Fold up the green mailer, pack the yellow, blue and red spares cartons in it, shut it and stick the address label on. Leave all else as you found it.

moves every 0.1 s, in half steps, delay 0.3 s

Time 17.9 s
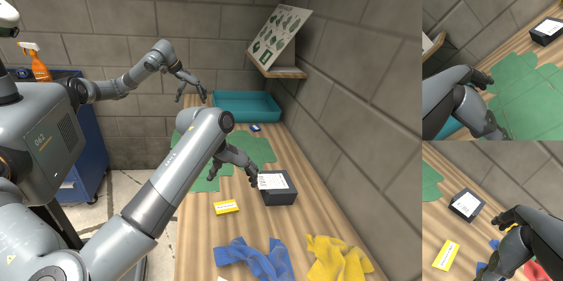C536 R521610355500600500599500511096t517487622i529606624m506607625r482607621e457584275 L482601461500600501401500489096t517513622i529394623m506393625r482393621e390605488

hold
R500494500 L500494500
R500482500e500482500 L500482500e500482500
R500464500e500464500 L500464500e500464500
R497452499e500454500 L497452499e500454500
R497448499e500452500 L497448499e503452501
R500452500e500456500 L500452500e503456501
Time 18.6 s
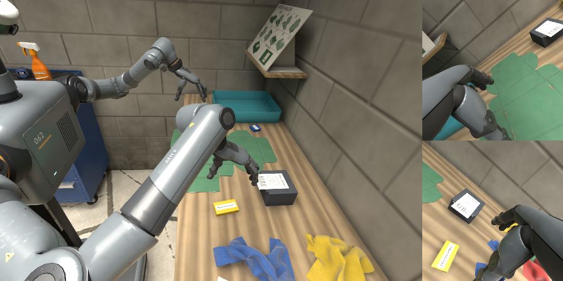C536 R521607355500600500599500511096t517487622i529606624m506607625r482607621e458582275 L483598461500600501401500488096t517513622i529394623m506393625r482393621e390603488

R502460499e500460500 L500460500e502460499
R500466500e500464500 L500466500e497464499
R500478500e499472498 L500478500e495472498
hold
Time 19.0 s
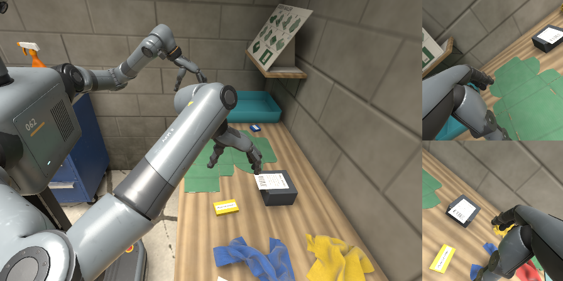C536 R521596355500600500599500511096t517487622i529606624m506607625r482607621e458572275 L482587461500600501401500488096t517513622i529394623m506393625r482393621e391593488

hold
R500502500
hold
hold
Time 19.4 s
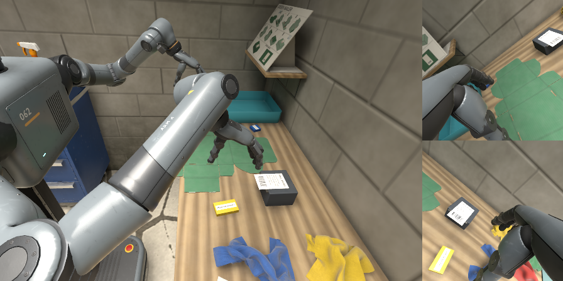C536 R521592355500600500599500511096t517487622i529606624m506607625r482607621e457566275 L482583461500600501401500489096t517513622i529394623m506393625r482393621e390587488

Lm500501500
Lm500515500r501508501
Lm500547486r503537497
Li500501500m500554466r505562472
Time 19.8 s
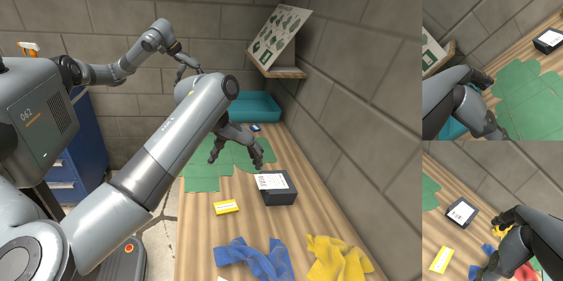C536 R521592355500600500599500511096t517487622i529606623m506607625r482607621e457567275 L482583461500600501401500488096t517513622i529394623m506393625r482393621e390587488

Lm500540455r504553453
Lm500517466r501525453
hold
hold
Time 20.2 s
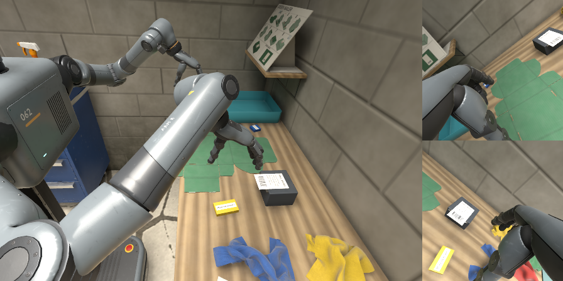C536 R521592355500600500599500511096t517487622i529606624m506607625r482607621e457567275 L483583461500600501401500488075t517513622i529395624m506447600r487448605e390587488

Lr500500497
Rm500499500
Rm500485500r501492501
Rm500453486r503463497
Ri500499500m500446466r505438472
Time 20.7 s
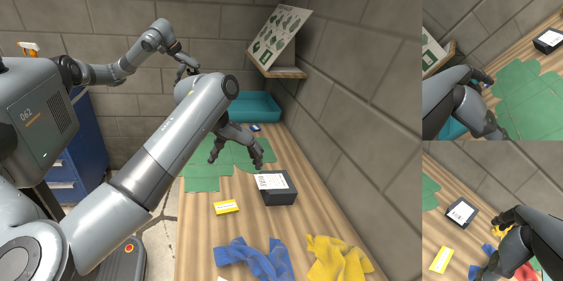C536 R521592355500600500599500511096t517487622i529606623m506607625r482607621e457567275 L482583461500600501401500488071t517513622i529395624m506456575r487460567e390587488

Rm500460455r504448451
Rm500483466r501475456
Rr500495477
Rr500498492
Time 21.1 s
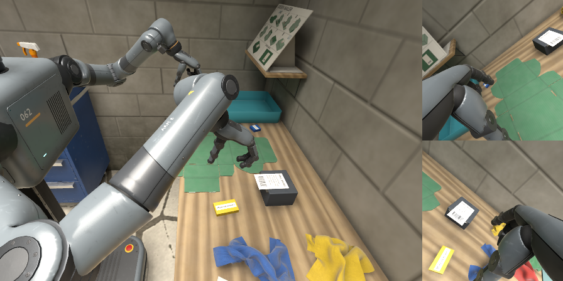C536 R521592355500600500599500511075t517487622i529605624m506553600r487552605e457567275 L482583461500600501401500488071t517513622i529395624m506456575r487460567e390587488

Rr500500495
hold
R496502506503500501500r500501498
R491506515511498504500
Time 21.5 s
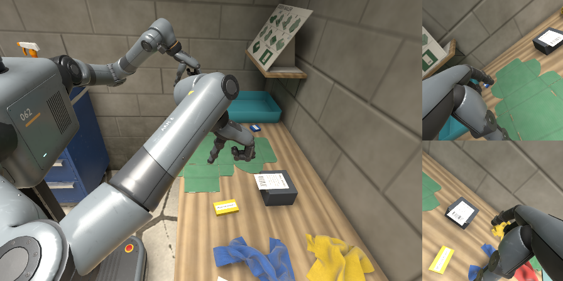C536 R521592355500600500599500511071t517487622i529605624m506544575r487539570e457567275 L482583461500600501401500488071t517513622i529395624m506456575r487460567e390587488

R485512524517496508500e496512495
R477514532523496512500e495510493
R468514541531496515500e492518492
R462512547537498519500e491522491
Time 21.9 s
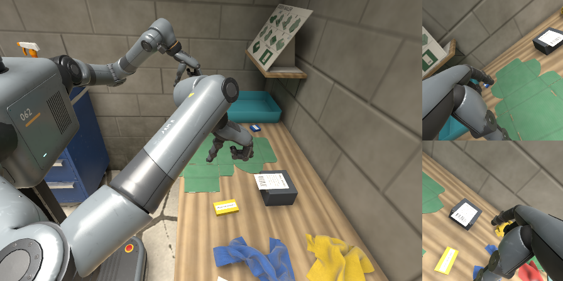C536 R519593358497600505599502512071t517487622i529605624m506544575r487540567e457568275 L482583461500600501401500488071t517513622i529395624m506456575r487460567e390587488

R455506557545498524500e489526490
R450500559552500527500e486532489 L500500500
R448490560557504534500e485530487
R449476558563508540500e484532488
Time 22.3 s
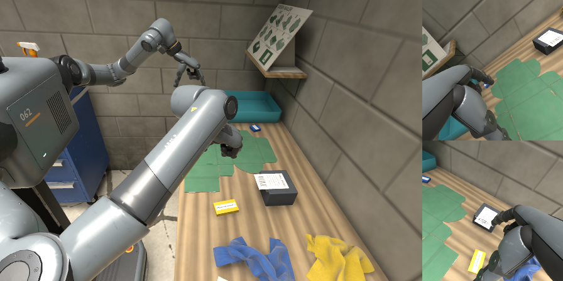C536 R512596368485595529598511516071t517487622i529605624m506544575r487540567e456571273 L482583461500600501401500489071t517513622i529395624m506456575r487460567e390587488

R452460554569512548500e477540484
R460446544574516555500e473542484
R475434528577522560500e471542484
R496426511578528568500e465546480
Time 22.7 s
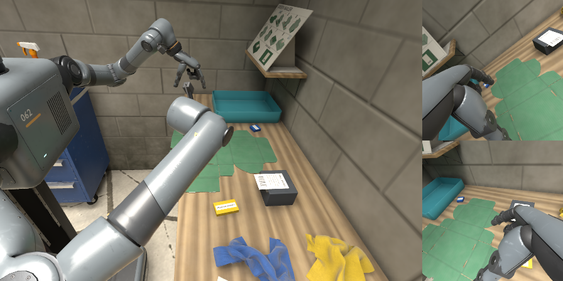C536 R500591383465566567594528521071t517487622i529605624m506544575r487540567e453578271 L483583461500600501401500488071t517513622i529395624m506456575r487460567e390588488

R521426488580534578500e463546481
R546428466583538584500e460546483
R564432448583542584500e461542487
R576440434581544580500e463540490
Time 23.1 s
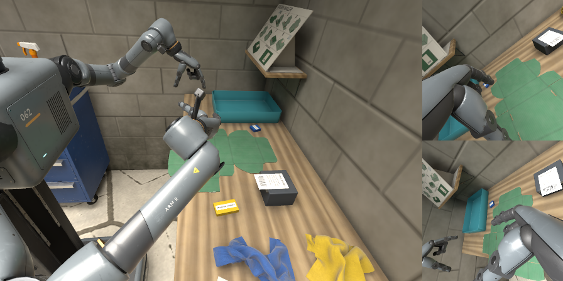C536 R496574389465500594578556529071t517487622i529605624m506544575r487540567e447586267 L482583461500600501401500489071t517513622i529395624m506456575r487460567e390588488

R583458420580546578500e466538493
R586490407575546581500
R584532397568548586500
R575570392566550589500e463534496
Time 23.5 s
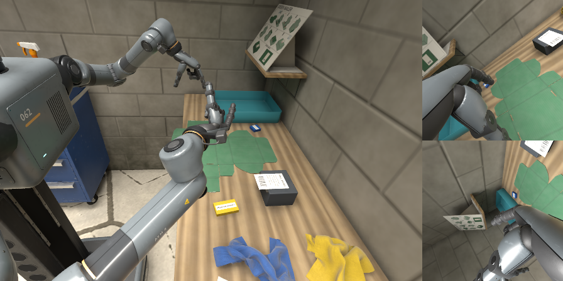C536 R512558376514437576549571550071t517487622i529605624m506544575r487540567e439594264 L482583461500600501401500489071t517513622i529395624m506456575r487460567e390587488

R557606396558550592500e462536499
R532638405554548597500e462532499
R509646413552546597500e465528500
R496628423551540591500e472528506
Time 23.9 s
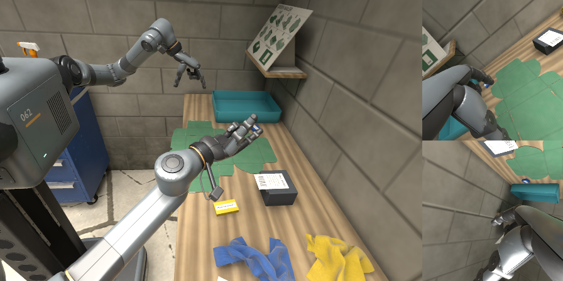C536 R532568352577441525526565572071t517487622i529605624m506544575r487540567e431601262 L483583461500600501401500488071t517513622i529395624m506456575r487460567e390588488

R489602439553534581500e480526509
R478586455554528577500e483526512
R460584469551524576500e481524513
R441584485544520575500e479522512
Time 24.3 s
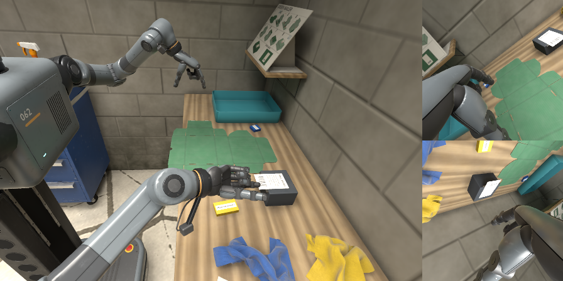C536 R534599332599504485512545588071t517487622i529605624m506544575r487540567e424607262 L482583461500600501401500489071t517513622i529395624m506456575r487460567e390587488

R429574497538516571500e481520511
R423562504533512569500e480518509
R421550509530506563500e482516508
R422536511525502557500e481514506
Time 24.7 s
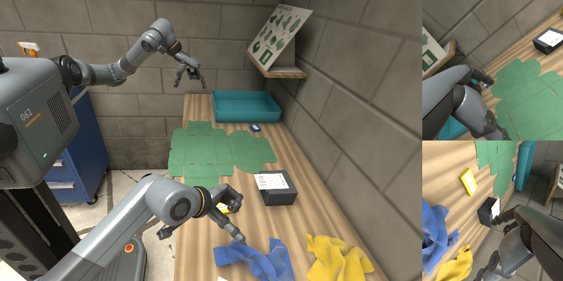C536 R523620327576562481511516598071t517487622i529605624m506544575r487540567e419613264 L483583461500600501401500488071t517513622i529395624m506456575r487460567e390587488

R424526512523500551500e484514507
R429516512518500547500e485512506
R434508509516498541500e487510506
R442502508514496536500e489508505
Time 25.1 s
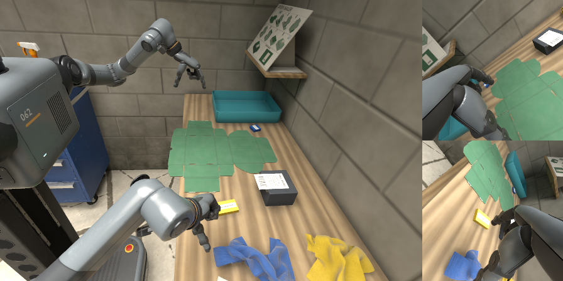C536 R504631329540591496511500599071t517487622i529605624m506544575r487540567e414616266 L483583461500600501401500488071t517513622i529395624m506456575r487460567e390587488

R452500506510496528500e491506504
R463498505507496521500e493504503
R473498503507496516500
R483500501505498511500
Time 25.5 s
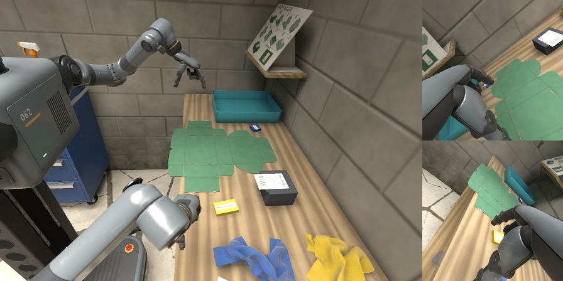C536 R489633332512599508510491599071t517487622i529605624m506544575r487540567e411619267 L482583461500600501401500488071t517513622i529395624m506456575r487460567e390587488

R491500500
R496498500501500502500
R500500500
hold
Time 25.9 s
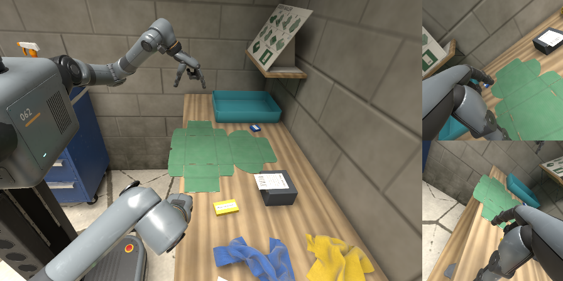C536 R483633333502599512510488599071t517487622i529605624m506544575r487540567e409620268 L482583461500600501401500488071t517513622i529395624m506456575r487460567e390587488

hold
B500500501
B500500506
B500500514
B500500524
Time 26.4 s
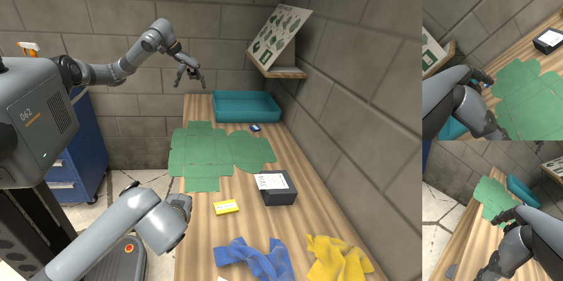C536 R483633333501599512510488599071t517487622i529605624m506544575r487540567e409620268 L482583461500600501401500488071t517513622i529395624m506456575r487460567e390587488

R499498503 L499500503 B500500532
L497500503 B500500540
B500500546
B500500553
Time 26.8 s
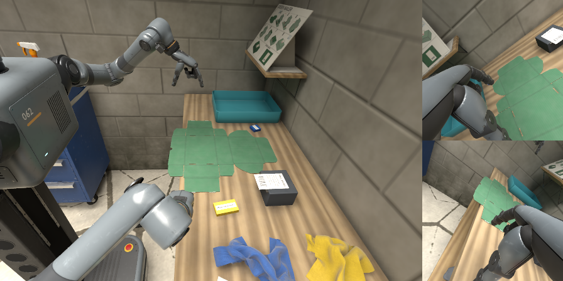C536 R484633337501599513506487599071t517487622i529605624m506544575r487540567e412620269 L479583465500600501401500485071t517513622i529395624m506456575r487460567e386587489

R501500502 B500500558
B500500564
L499500503 B500500569
R498500501 B500500574
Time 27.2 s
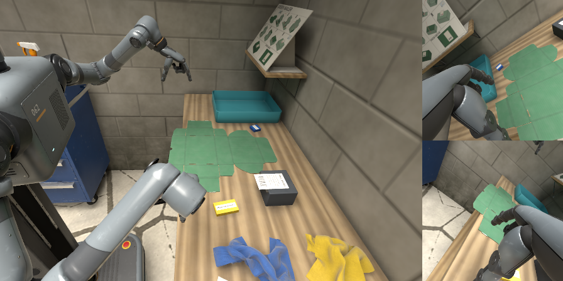C536 R487632351499599512495488599071t517487622i529605624m506544575r487540567e425620277 L466583477500600501404500473071t517513622i529395624m506456575r487460567e368587490

R498500501500498500500 B500500577
B500500579
B500500582
B500500583
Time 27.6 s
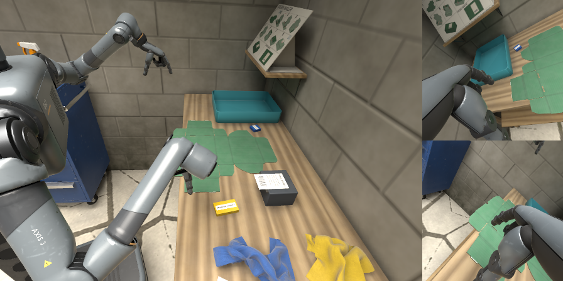C536 R486632379497599512472488595071t517487622i529605624m506544575r487540567e442620291 L437583498500600501412500452071t517513622i529395624m506456575r487460567e341588488

L497500499 B500500582
B500500581
B500500580
B500500578
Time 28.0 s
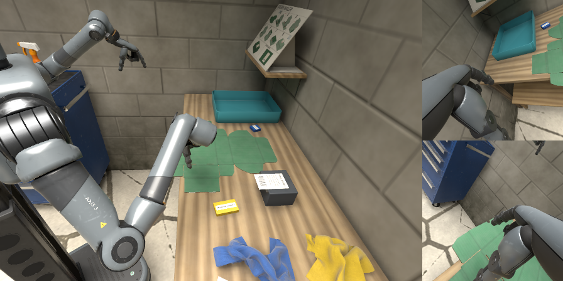C536 R479633408494599511449488585071t517487622i529605624m506544575r487540567e457620312 L402583511500600501427500432071t517513622i529395624m506456575r487460567e312588478

B500500574
B500500569
L502498499 B500500564
B500500558
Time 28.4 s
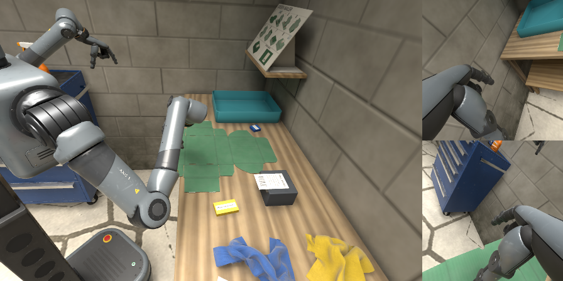C536 R466633431491599509432488572071t517487622i529605624m506544575r487540567e467620335 L369583515500600501443500418071t517513622i529395624m506456575r487460567e285588461

B500500552
R501500497 L502500499 B500500545
B500500538
R502500499 B500500530
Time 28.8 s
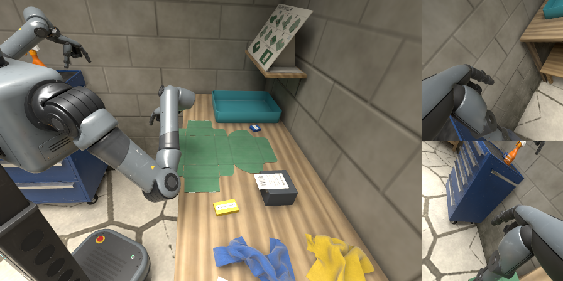C536 R448632452490599507417488555071t517487622i529605624m506544575r487540567e470620356 L335583512500600501463500407071t517513622i529395624m506456575r487460567e267588443

B500500522
R502500499500502500500 L503500501 B500500514
L504500500
R502500499 B506500500
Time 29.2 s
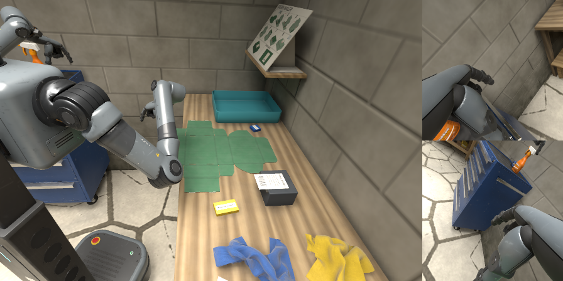C536 R437633461489599506411488544071t517487622i529605624m506544575r487540567e470620368 L317583507500600500474500403071t517513622i529395624m506456575r487460567e258588431

B517500499
B529500499
L501506513 B540500499
B550500499
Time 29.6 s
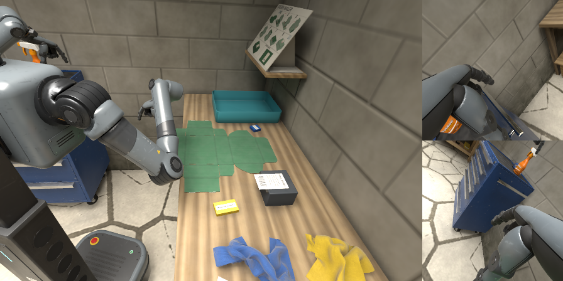C536 R434632463489599506411488543071t517487622i529605624m506544575r487540567e470620372 L314583506500600501477501403071t517513622i529395624m506456575r487460567e257587429

B557500499
B561500498
B563500498
B562500498
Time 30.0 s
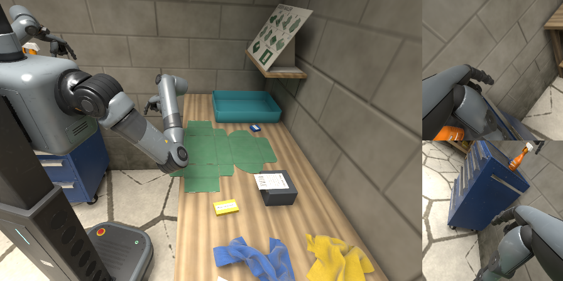C536 R439632479489599506411488543071t517487622i529605624m506544575r487540567e474620387 L318583523500600501477501403071t517513622i529395624m506456575r487460567e261587446

B558500499
B552500499
B543500499
B531500499
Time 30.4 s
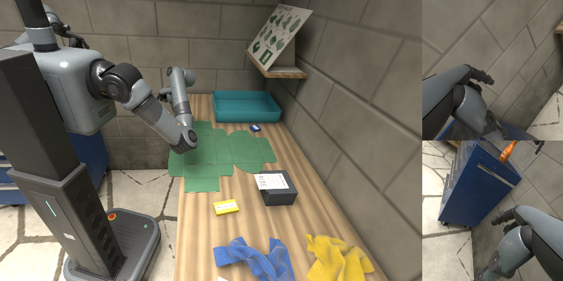C536 R445633506489599505411488544071t517487622i529605624m506544575r487540567e480620414 L325583550500600500476500403071t517513622i529395624m506456575r487460567e267587473

R499496494 B519500500
B508500500
B501500496
B499500488
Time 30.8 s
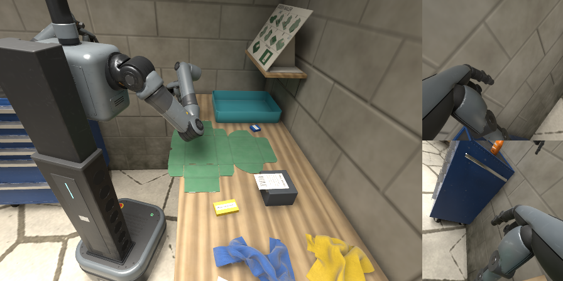C536 R450633525489599505411488544071t517487622i529605624m506544575r487540567e485620432 L330584570499600500476500403071t517513622i529395624m506456575r487460567e272587492

B499500479
R503502501 L503500503 B500500470
L505500502 B500500463
R502500499 B500500456
